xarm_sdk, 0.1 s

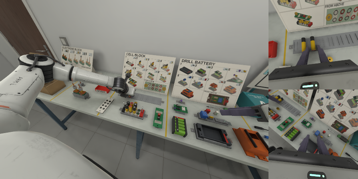R 557 -226 182, 45 36 -82, 63 -77 0, 36. L 586 303 30, 56 9 -82, 16 -99 0, 37. Base. Head 27 40. Camera 146 39 517, 68 35 -64, 46 -89 0
right.set_servo_cartesian([556.7, -226.2, 182.3, 179.7, -35.0, 39.4])
right.set_gripper_position(237)
left.set_servo_cartesian([586.1, 303.3, 30.0, 180.0, -34.8, 9.3])
left.set_gripper_position(245)
base.move(0.0, 0.0, 0.0)
head.move(27.1, 39.9)

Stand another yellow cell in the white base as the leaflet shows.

right.set_servo_cartesian([556.7, -226.2, 182.4, 179.8, -35.0, 39.4])
left.set_servo_cartesian([588.4, 303.1, 26.1, 179.9, -34.9, 9.3])
head.move(27.0, 39.9)
